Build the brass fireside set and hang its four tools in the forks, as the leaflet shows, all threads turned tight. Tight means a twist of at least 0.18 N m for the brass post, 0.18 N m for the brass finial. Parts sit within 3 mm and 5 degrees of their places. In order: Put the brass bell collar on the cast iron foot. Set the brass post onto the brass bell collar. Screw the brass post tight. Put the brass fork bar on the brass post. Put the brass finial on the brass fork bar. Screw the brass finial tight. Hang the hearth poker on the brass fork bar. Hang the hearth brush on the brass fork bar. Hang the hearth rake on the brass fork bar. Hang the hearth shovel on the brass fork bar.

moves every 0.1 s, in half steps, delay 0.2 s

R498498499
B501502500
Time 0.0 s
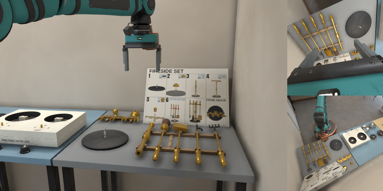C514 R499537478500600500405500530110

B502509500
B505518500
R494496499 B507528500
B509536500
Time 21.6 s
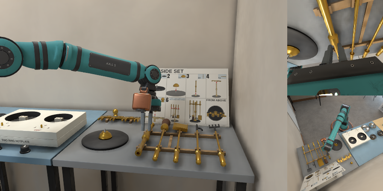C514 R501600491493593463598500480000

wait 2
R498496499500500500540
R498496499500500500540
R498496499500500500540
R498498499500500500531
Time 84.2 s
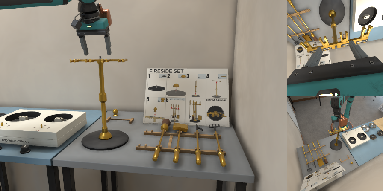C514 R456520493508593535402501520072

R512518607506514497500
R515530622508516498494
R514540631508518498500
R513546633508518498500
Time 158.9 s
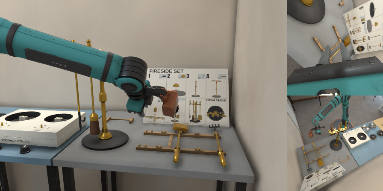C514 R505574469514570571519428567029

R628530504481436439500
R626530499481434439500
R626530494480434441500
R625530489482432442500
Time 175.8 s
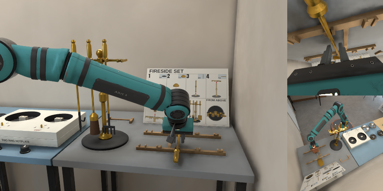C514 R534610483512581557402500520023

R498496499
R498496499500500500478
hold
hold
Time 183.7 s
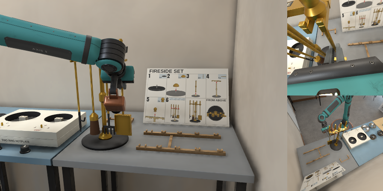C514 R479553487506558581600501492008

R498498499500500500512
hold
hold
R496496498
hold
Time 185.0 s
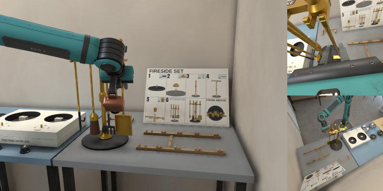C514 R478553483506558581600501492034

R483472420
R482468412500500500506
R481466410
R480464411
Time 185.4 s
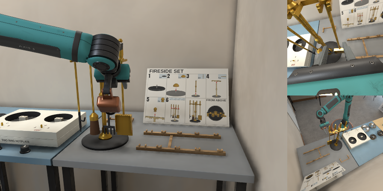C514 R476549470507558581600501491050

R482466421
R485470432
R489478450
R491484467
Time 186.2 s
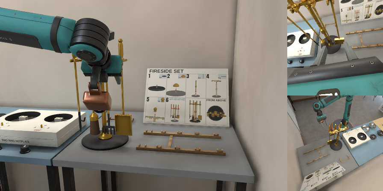C514 R472541452507558581600501491050

hold
hold
hold
hold
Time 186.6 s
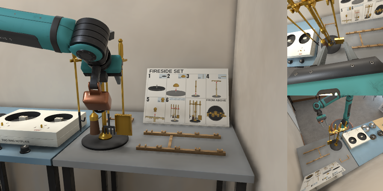C514 R472541452507558581600501491050

hold
hold
hold
hold
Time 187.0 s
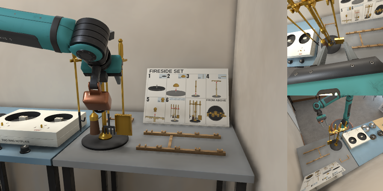C514 R472541452507558581600501491050

done
